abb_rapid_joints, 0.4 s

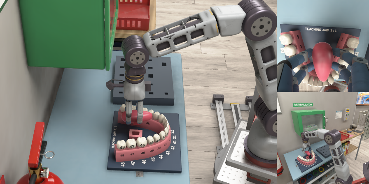R joints 55 16 93 0 71 98, 618 -428 109, 0 0 -100, -89 -45 0, 40, tips 18 -28 146, 18 28 146, -18 26 146, -18 -26 146. Torso joints 166. Base. Camera 1702 52 1100, -73 -31 -60, -41 91 3
MoveAbsJ [54.9,15.8,92.9,-0.1,71.3,98.2], vmax, fine, tool0;
g_MoveTo 40.1;
Set_thumb [18.3,-28.4,146.4];
Set_index [18.4,27.7,146.2];
Set_middle [-18.4,26.2,146.0];
Set_ring [-18.4,-25.9,145.9];
Set_torso [165.5];
Set_base [0.0,0.0,0.0];

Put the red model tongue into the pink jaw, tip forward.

MoveAbsJ [53.9,17.2,94.9,-0.3,67.8,104.1], vmax, fine, tool0;
g_MoveTo 25.4;
Set_thumb [18.3,-19.9,144.2];
Set_index [18.4,15.0,143.0];
Set_middle [-18.4,16.4,143.8];
Set_ring [-18.4,-16.0,142.9];
